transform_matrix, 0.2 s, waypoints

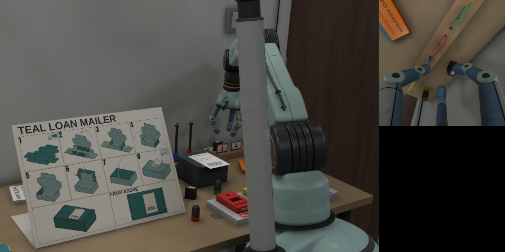R 497 -422 91, 7 -1 -100, 99 -11 7, 47, tips 0 -32 147, 27 16 147, -27 15 146. Base. Camera -690 1095 702, 64 -71 -30, -73 -68 5
matrix: 0.111 0.991 0.068 0.497 0.994 -0.110 -0.011 -0.422 -0.003 0.069 -0.998 0.091; gripper: 0.047; thumb: 0.000 -0.032 0.147; index: 0.027 0.016 0.147; middle: -0.027 0.015 0.146
base: 0.000 0.000 0.000

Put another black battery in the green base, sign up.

matrix: 0.044 0.996 0.084 0.525 0.999 -0.043 -0.014 -0.427 -0.010 0.084 -0.996 0.084; index: 0.027 0.016 0.146; middle: -0.027 0.015 0.147
